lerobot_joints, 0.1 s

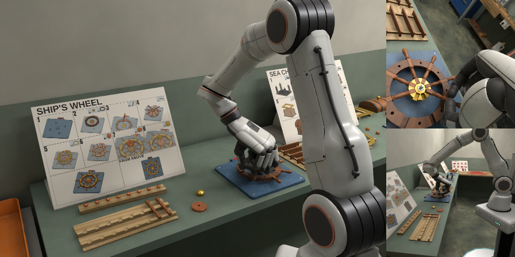R joints 42 24 104 -55 97 117, 318 -381 42, 0 0 -100, -100 -4 0, 0, tips 24 54 154, 27 78 157, 9 64 89, -15 61 79, -31 60 72. Torso joints 508. Base. Camera 81 583 603, 39 -84 -38, -91 -42 -1
{"j1.pos": 42.2, "j2.pos": 23.7, "j3.pos": 104.4, "j4.pos": -54.7, "j5.pos": 96.7, "j6.pos": 116.9, "grip.pos": 0, "thumb_x.pos": 24.5, "thumb_y.pos": 54.4, "thumb_z.pos": 154.4, "index_x.pos": 26.8, "index_y.pos": 77.6, "index_z.pos": 157.0, "middle_x.pos": 9.1, "middle_y.pos": 64.5, "middle_z.pos": 88.7, "ring_x.pos": -14.6, "ring_y.pos": 61.0, "ring_z.pos": 79.4, "little_x.pos": -31.2, "little_y.pos": 59.7, "little_z.pos": 72.0, "t1.pos": 508.2, "forward.pos": 0.0, "left.pos": 0.0, "turn_left.pos": 0.0}

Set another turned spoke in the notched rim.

{"j1.pos": 42.2, "j2.pos": 24.0, "j3.pos": 104.6, "j4.pos": -54.4, "j5.pos": 96.6, "j6.pos": 117.5, "grip.pos": 0, "thumb_x.pos": 25.2, "thumb_y.pos": 60.0, "thumb_z.pos": 151.7, "index_x.pos": 27.7, "index_y.pos": 71.7, "index_z.pos": 153.9, "middle_x.pos": 9.2, "middle_y.pos": 64.5, "middle_z.pos": 88.6, "ring_x.pos": -15.0, "ring_y.pos": 61.5, "ring_z.pos": 79.1, "little_x.pos": -30.5, "little_y.pos": 59.6, "little_z.pos": 72.0, "t1.pos": 508.2, "forward.pos": 0.0, "left.pos": 0.0, "turn_left.pos": 0.0}
